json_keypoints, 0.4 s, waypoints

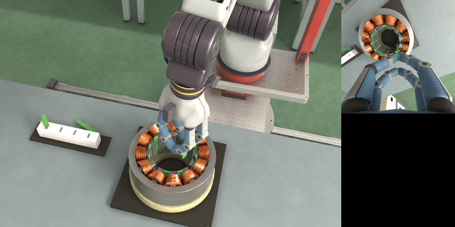R 789 -109 228, 9 -3 -100, 50 87 2, 0, tips 18 -6 146, 18 7 146, -18 4 145, -18 -5 145. Base. Camera 1202 -41 856, -60 -13 -79, -23 97 1
{"arm": {"points": [778.5, -105.5, 347.7, 784.1, -118.0, 228.1, 794.1, -100.7, 228.4], "thumb": [18.5, -5.9, 145.6], "index": [18.4, 7.2, 146.4], "middle": [-18.4, 4.2, 145.1], "ring": [-18.4, -5.0, 145.1]}, "base": [0.0, 0.0, 0.000]}

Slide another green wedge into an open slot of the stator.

{"arm": {"points": [781.7, -91.9, 329.8, 787.0, -103.3, 210.0, 797.1, -86.1, 210.5], "thumb": [18.5, 22.5, 127.2], "index": [18.4, -33.4, 115.8], "middle": [-18.4, -32.7, 116.3], "ring": [-18.4, 32.2, 117.0]}}
